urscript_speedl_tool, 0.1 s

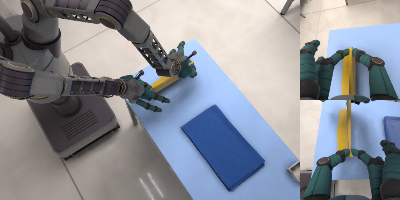R -70 1504 672, 56 77 29, 56 -10 -82, 1, tips 0 -15 231, 37 124 232, 0 15 234, -37 123 233. L 165 1512 836, 43 76 49, 55 21 -81, 1, tips 0 20 232, 37 -123 233, 0 -9 234, -37 -123 232. Camera 2396, -4 93 37, 100 5 0

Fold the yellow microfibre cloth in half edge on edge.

speedl(in_tool([-0.078, 0.108, 0.095, 0.00, 0.00, 0.00]), a=5) # right
rq_move(255) # right
set_thumb([0.000, 0.000, 0.000]) # right
set_index([0.000, 0.000, 0.000]) # right
set_middle([0.000, 0.000, 0.000]) # right
set_ring([0.000, 0.000, 0.000]) # right
speedl(in_tool([-0.051, 0.136, 0.052, 0.00, 0.00, 0.00]), a=5) # left
rq_move(255) # left
set_thumb([0.000, 0.000, 0.000]) # left
set_index([0.000, 0.000, 0.000]) # left
set_middle([0.000, 0.000, 0.000]) # left
set_ring([0.000, 0.000, 0.000]) # left
